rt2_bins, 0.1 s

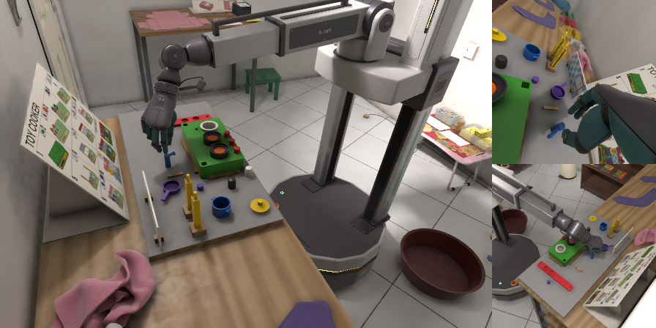R 785 -29 937, 3 -5 -100, 75 67 -1, 28, tips 15 26 122, 23 69 123, 6 69 123, -9 31 78, -18 32 69. Base. Camera 1080 712 1473, -49 -62 -61, -80 59 4

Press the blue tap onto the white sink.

0 129 128 126 129 129 158 178 128 128 128 128 128 128 128 128 128 128 128 128 128 128 128 128 128 128
